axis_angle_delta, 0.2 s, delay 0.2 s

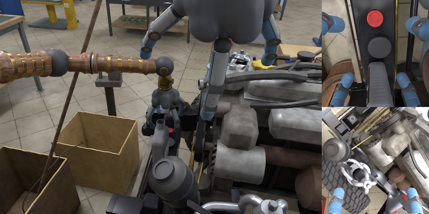R 554 -87 660, 28 47 -84, 83 -56 -4, 195, tips 0 -110 179, 109 0 179, 0 109 179, -109 0 179. L 770 368 123, 9 3 -100, 100 -4 9, 129, tips 0 75 179, 75 0 179, 0 -74 179, -74 0 179. Camera 264 -402 839, 43 70 -57, 85 -52 0

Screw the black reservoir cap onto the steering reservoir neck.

right position: -0.1 0.0 0.0; rotation: 0.86 -0.39 0.34 0.1
left position: 0.5 -1.1 -3.1; rotation: -0.26 0.90 0.35 5.5; gripper: 13.0; thumb: 0.0 0.0 0.0; index: 0.1 0.0 0.0; middle: 0.0 -0.1 0.0; ring: -0.1 0.0 0.0
